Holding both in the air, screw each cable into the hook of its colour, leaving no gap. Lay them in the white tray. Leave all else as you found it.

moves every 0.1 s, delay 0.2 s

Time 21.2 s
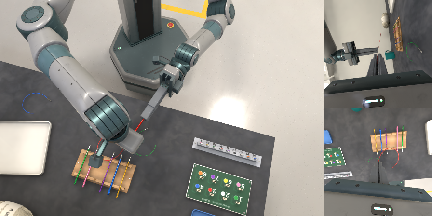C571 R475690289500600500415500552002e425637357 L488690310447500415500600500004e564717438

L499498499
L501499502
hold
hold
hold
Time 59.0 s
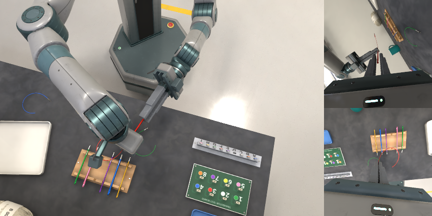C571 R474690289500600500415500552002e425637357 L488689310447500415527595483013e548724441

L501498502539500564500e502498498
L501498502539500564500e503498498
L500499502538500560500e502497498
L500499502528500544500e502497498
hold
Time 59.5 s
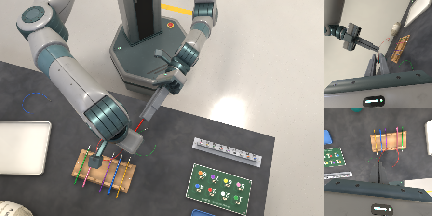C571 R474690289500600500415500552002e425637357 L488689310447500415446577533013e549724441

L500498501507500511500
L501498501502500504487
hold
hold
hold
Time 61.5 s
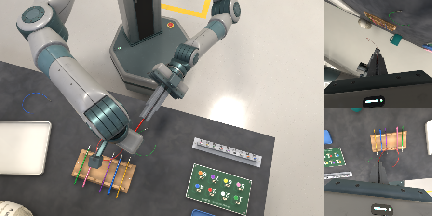C571 R475690289500600500415500552002e425637357 L488689310447500415575547453004e568713436

L501499502460500435500e503495498
L500499502460499435500e503495497
L500499501460499435500e502496497
L501499501460499435500e502496497
L501499501460500434500e502496498
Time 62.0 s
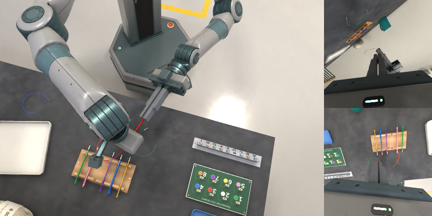C571 R475690289500600500415500552002e425637357 L488689310447500415572447455004e570712435

L501499501459500434500e502496498
L501499502459499435500e501496498
L501499502460499435500e501496498
L501498502460499435500e501496498
L501498501460499435500e502496497
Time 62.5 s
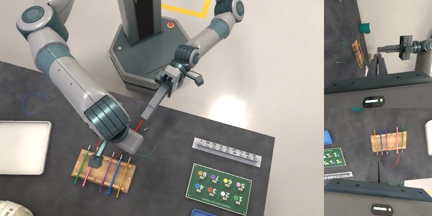C571 R475690289500600500415500552002e425637357 L488689310447499415497400502004e571711435

L501498501460500435500e502496497
L501498501459500435500e501497498
L501499501459499435500e502495498
L500499502461499438500e505492497
L500499502472499454500
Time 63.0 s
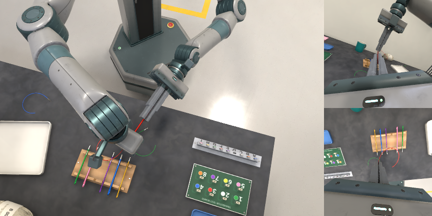C571 R475690289500600500415500552002e425637357 L488689310447500415426452547004e573709434

hold
L501498501493500489500
hold
hold
hold
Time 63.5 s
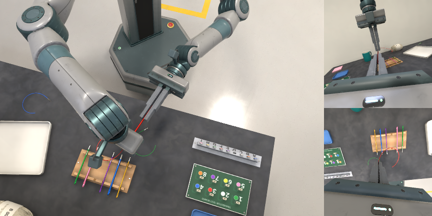C571 R475690289500600500415500552002e425637357 L488689310447500415415508553004e574707433

L500498502511499518510
L500498502523499537509
L499499502533500553500
L500499502536500559500e465530511
L501499502537500561500
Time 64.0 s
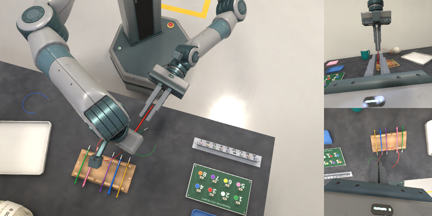C571 R474690289500600500415500552002e425637357 L488689310448500415416482552013e573709434

L501499502538500561500
L501499502538500562500
L500499502538500562500e450520512
L500499502537499561500e464513508
L500499501537499561500e481505504
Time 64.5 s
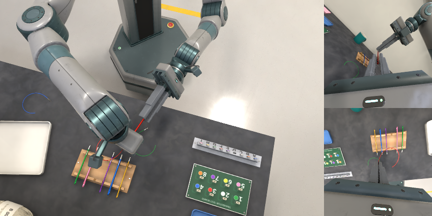C571 R474690289500600500415500552002e425637357 L488689310447500415466408521013e558720439

L501499501537499561500e494501500
L501499501538500562500e500499499
L501498502538500562500e503498498
L501498502538500562500e504497498
L501498502538500562500e501498498
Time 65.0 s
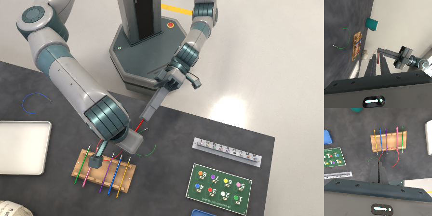C571 R475690289500600500415500552002e425637357 L488689310447500415546416471013e549724441

L501498502538500562500e498499499
L500499502538500562500e498499499
L500499501538500562500e500498498
L500499501538500562500e502498498
L500498502538500562500e503498498
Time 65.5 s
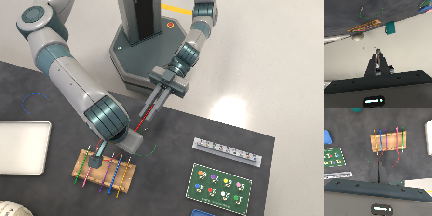C571 R474690289500600500415500552002e425637357 L488689310447500415585499447013e549724441

L501498502538500561500e504497498
L501498502538500561500e501498498
L501498502538500562500e498499499
L500499502538500562500e498499499
L500499501538500562500e500498498
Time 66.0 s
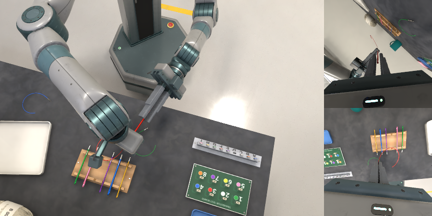C571 R474690289500600500415500552002e425637357 L488689310447500415547583471013e549724441

L500499501538500562500e502498498
L500499502538500562500e503497497
L501498502536500559500e504497498
L501498502527500543500
Le502497497
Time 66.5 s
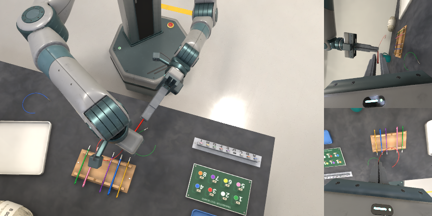C571 R474690289500600500415500552002e425637357 L488689310447500415467592520013e549724441

hold
L500498501502500503487
hold
hold
hold
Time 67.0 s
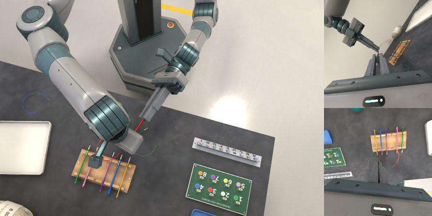C571 R474690289500600500415500552002e425637357 L488689310447500415442573536005e549724441

L500499502498500497500
L500498502488500481500
L500498502476500462500e536484490
L500498502467500446500
L501499502462500439500
L501499502460501436500e537475488
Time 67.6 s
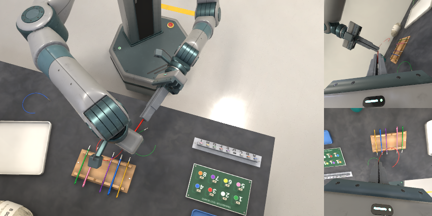C571 R474690289500600500415500552002e425637357 L488689310448500415455585528004e553722440

L500499502460501436500e524482491
L500499501460500435500e513488494
L500499502460500435500e507493496
L500499501460500435500e505494497
L500499501460500435500e504494497
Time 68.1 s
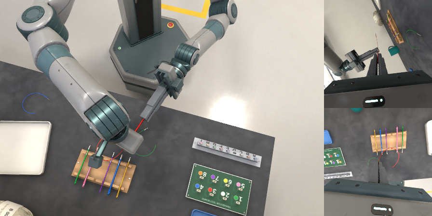C571 R475690289500600500415500552002e425637357 L488689310448500415537590477004e566715437

L500499501460500435500e504495497
L500499502460500435500e503495497
L501499502460500435500e503495497
L501499501460500435500e503495497
L501499501460500435500e503495497
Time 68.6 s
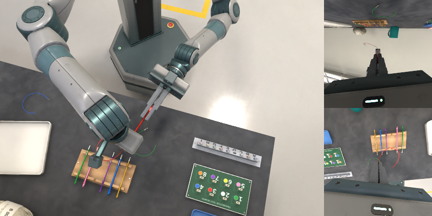C571 R474690289500600500415500552002e425637357 L488689310447500415585508448004e568714436

L501499501460499435500e503495497
L501499501460499435500e503495497
L501499501460499434500e502495497
L501499501460499434500e502496498
L500499501459500435500e501496498
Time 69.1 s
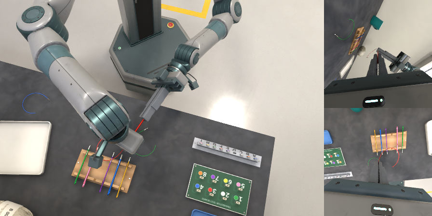C571 R475690289500600500415500552002e425637357 L488689310447500415549418470004e569712435

L500499501460500435500e501496498
L500499501460500435500e501496498
L500498502460499435500e501496498
L500498502459499435500e502496498
L500498502459499435500e502495497
